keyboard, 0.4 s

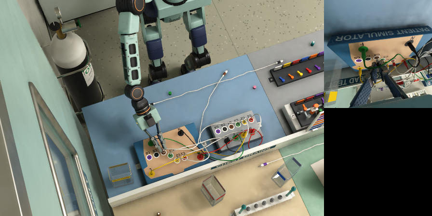R -50 1906 626, 38 70 -60, 85 -1 52, 10. Base. Camera 2838, -2 92 39, 100 2 0

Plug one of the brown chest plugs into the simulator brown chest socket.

> f2 x4
